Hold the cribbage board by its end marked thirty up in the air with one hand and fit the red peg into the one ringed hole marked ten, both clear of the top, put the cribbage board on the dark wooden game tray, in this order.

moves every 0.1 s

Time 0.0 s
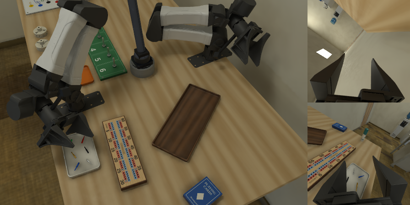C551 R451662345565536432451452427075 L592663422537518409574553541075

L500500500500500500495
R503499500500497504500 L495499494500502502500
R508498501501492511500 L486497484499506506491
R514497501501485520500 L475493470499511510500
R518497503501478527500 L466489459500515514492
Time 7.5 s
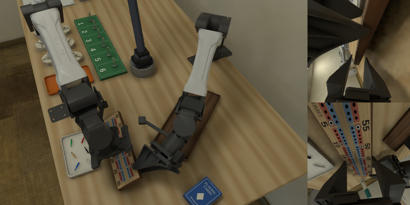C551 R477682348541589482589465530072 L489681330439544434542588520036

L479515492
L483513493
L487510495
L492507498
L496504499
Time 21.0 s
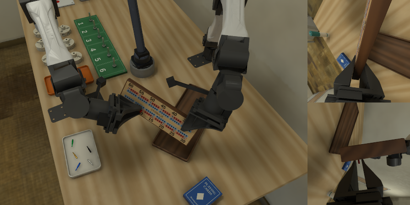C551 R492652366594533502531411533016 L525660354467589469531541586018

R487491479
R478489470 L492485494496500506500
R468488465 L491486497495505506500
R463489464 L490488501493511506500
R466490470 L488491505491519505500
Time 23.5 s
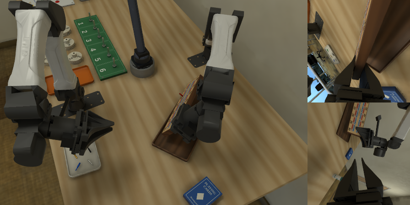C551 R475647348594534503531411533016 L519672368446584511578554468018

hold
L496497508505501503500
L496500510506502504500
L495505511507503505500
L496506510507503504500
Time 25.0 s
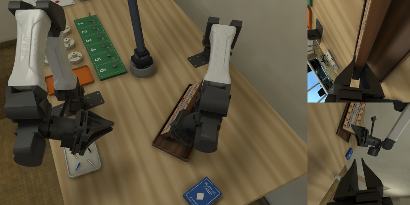C551 R475647348594534503531411533016 L519678370444580519573559466020

L499502503503500504507
L499502501502499504500
L498501498499495507500
L498501496496491512500
L500499495494488516500
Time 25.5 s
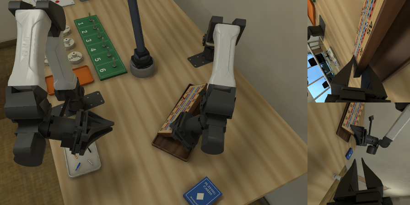C551 R475647348594534503531411533016 L519680369434574513568567470025

L500496494494487519500
L501496494497488519500
L503496495500490520500
L505495495504493520500
L507493495506496518507
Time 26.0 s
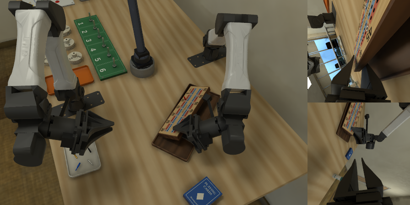C551 R475647348594534503531411533016 L521680366414552500551584478025

L507495495504499510500
L507500496500500500507
L507501496496500494500
L509502494494500491500
L509501494493501490500
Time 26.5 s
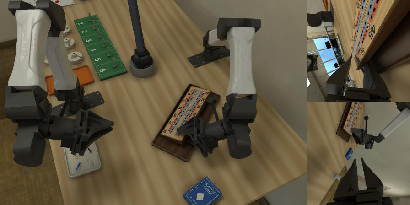C551 R475647348594534503531411533016 L524683365417556500555581477036

L511499494492501490500
L511497494493500491500
L511498494493500491500
L508499496495501492500
L509499496495501492500
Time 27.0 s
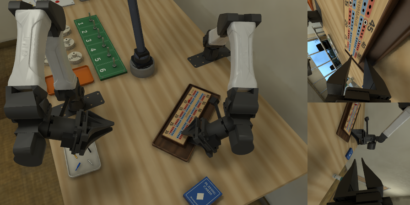C551 R475647348594534503531411533016 L529684363425567496565571471036

L511498495495501491500
L509495495495501491500
L511486494
L512476494
L511465494499501500500
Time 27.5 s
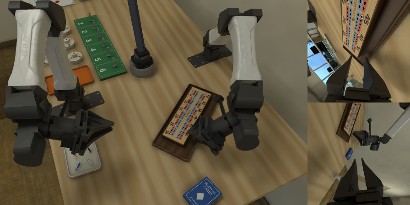C551 R475647348594534503531411533016 L534679360431573493570563468036

L513460494
L512465495500500501500
L509476498
L505489500
L502497500501500501500
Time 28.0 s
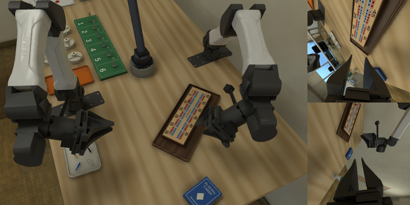C551 R475647348594534503531411533016 L538666359431572493570564468036

hold
hold
hold
hold
hold
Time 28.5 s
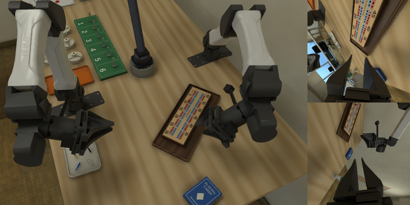C551 R475647348594534503531411533016 L538666359431572494570564468036

hold
hold
hold
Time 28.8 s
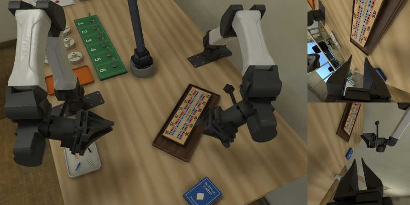C551 R475647348594534503531411533016 L538666359431572494570564468036

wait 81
R500499499
hold
hold
hold
hold
hold
hold
hold
hold
hold
hold
hold
hold
hold
hold
hold
hold
hold
hold
hold
hold
hold
hold
hold
hold
hold
hold
hold
hold
hold
hold
hold
hold
hold
hold
hold
hold
hold
hold
hold
hold
hold
hold
hold
hold
hold
hold
hold
hold
hold
hold
hold
hold
hold
hold
hold
hold
hold
hold
hold
hold
hold
hold
done
